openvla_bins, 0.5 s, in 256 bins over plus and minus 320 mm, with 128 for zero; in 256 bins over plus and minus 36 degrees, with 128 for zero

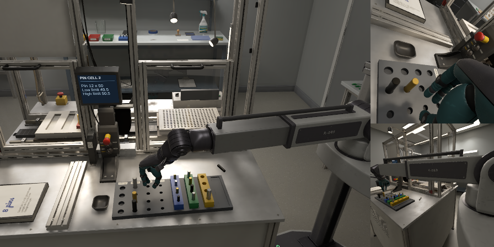R -126 215 1076, -2 89 46, -85 -26 46, 20, tips 15 30 122, 24 65 123, 6 65 122, -8 31 78, -18 31 69. Base. Camera 1718, 2 -87 -49

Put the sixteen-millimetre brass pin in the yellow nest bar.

107 136 132 134 129 127 55 128 128 128 128 128 128 128 128 128 128 128 128 128 128 128 128 128 128
